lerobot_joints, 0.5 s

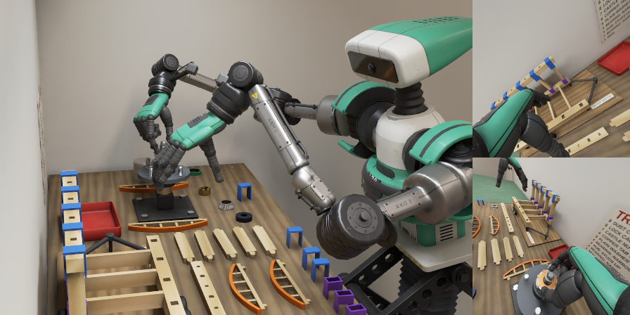R joints 86 59 -50 73 108 -88 -19, 567 -311 1031, -21 27 -94, 75 66 2, 20, tips 15 22 124, 15 72 125, 7 44 66, -10 40 59, -21 40 53. L joints 87 22 -39 95 42 -111 41, 583 110 1095, 0 0 -100, -100 0 0, 96, tips 15 12 123, 21 -106 124, 4 -106 125, -13 -107 122, -28 -104 102. Torso joints 193. Base. Camera 819 1328 1541, -25 -92 -31, -97 25 2
{"right_j1.pos": 86.5, "right_j2.pos": 58.6, "right_j3.pos": -49.9, "right_j4.pos": 72.9, "right_j5.pos": 108.0, "right_j6.pos": -87.8, "right_j7.pos": -19.5, "right_grip.pos": 21, "right_thumb_x.pos": 15.4, "right_thumb_y.pos": 22.4, "right_thumb_z.pos": 123.8, "right_index_x.pos": 15.3, "right_index_y.pos": 71.7, "right_index_z.pos": 124.7, "right_middle_x.pos": 6.6, "right_middle_y.pos": 43.9, "right_middle_z.pos": 65.7, "right_ring_x.pos": -10.1, "right_ring_y.pos": 40.4, "right_ring_z.pos": 58.7, "right_little_x.pos": -21.5, "right_little_y.pos": 40.3, "right_little_z.pos": 53.2, "left_j1.pos": 86.6, "left_j2.pos": 22.3, "left_j3.pos": -38.7, "left_j4.pos": 94.8, "left_j5.pos": 41.9, "left_j6.pos": -111.4, "left_j7.pos": 40.8, "left_grip.pos": 100, "left_thumb_x.pos": 15.1, "left_thumb_y.pos": 12.0, "left_thumb_z.pos": 123.1, "left_index_x.pos": 21.1, "left_index_y.pos": -105.7, "left_index_z.pos": 124.2, "left_middle_x.pos": 4.0, "left_middle_y.pos": -106.2, "left_middle_z.pos": 125.3, "left_ring_x.pos": -12.5, "left_ring_y.pos": -106.9, "left_ring_z.pos": 121.5, "left_little_x.pos": -28.1, "left_little_y.pos": -104.4, "left_little_z.pos": 102.2, "t1.pos": 193.0, "forward.pos": 0.0, "left.pos": 0.0, "turn_left.pos": 0.0}

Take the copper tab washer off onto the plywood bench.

{"right_j1.pos": 85.6, "right_j2.pos": 58.7, "right_j3.pos": -49.9, "right_j4.pos": 73.0, "right_j5.pos": 108.1, "right_j6.pos": -87.2, "right_j7.pos": -20.0, "right_grip.pos": 27, "right_thumb_x.pos": 15.1, "right_thumb_y.pos": 18.8, "right_thumb_z.pos": 124.3, "right_index_x.pos": 15.3, "right_index_y.pos": 74.2, "right_index_z.pos": 125.3, "right_middle_x.pos": 6.6, "right_middle_y.pos": 43.4, "right_middle_z.pos": 74.1, "right_ring_x.pos": -10.0, "right_ring_y.pos": 38.7, "right_ring_z.pos": 63.4, "right_little_x.pos": -20.7, "right_little_y.pos": 38.4, "right_little_z.pos": 58.4, "left_j1.pos": 86.7, "left_j2.pos": 22.2, "left_j3.pos": -38.8, "left_j4.pos": 94.6, "left_j5.pos": 41.9, "left_j6.pos": -111.4, "left_j7.pos": 40.8, "left_grip.pos": 100, "left_thumb_x.pos": 15.1, "left_thumb_y.pos": 12.0, "left_thumb_z.pos": 123.1, "left_index_x.pos": 21.1, "left_index_y.pos": -105.7, "left_index_z.pos": 124.2, "left_middle_x.pos": 4.0, "left_middle_y.pos": -106.2, "left_middle_z.pos": 125.3, "left_ring_x.pos": -12.5, "left_ring_y.pos": -106.9, "left_ring_z.pos": 121.5, "left_little_x.pos": -28.1, "left_little_y.pos": -104.4, "left_little_z.pos": 102.2, "t1.pos": 192.9, "forward.pos": -0.2, "left.pos": 0.1, "turn_left.pos": 0.0}
